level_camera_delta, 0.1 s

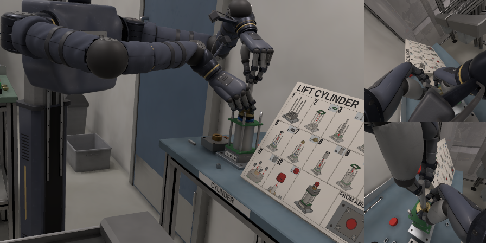R 211 263 1178, 49 80 35, 58 0 -82, 14, tips 16 27 124, 15 68 125, 6 43 68, -10 41 61, -21 40 55. L 214 173 1178, 4 100 -8, -45 9 89, 7, tips 15 -34 125, 23 -56 125, 7 -58 125, -10 -43 56, -22 -42 51. Base. Camera 427, 2 26 97, 100 -9 0

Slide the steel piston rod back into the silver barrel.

R502502500500500500498t499502500i500497500m500500501r500500501l500499501 L500499501500500500493t500489497i500505499m500507497r500500500l501500500 B500500500
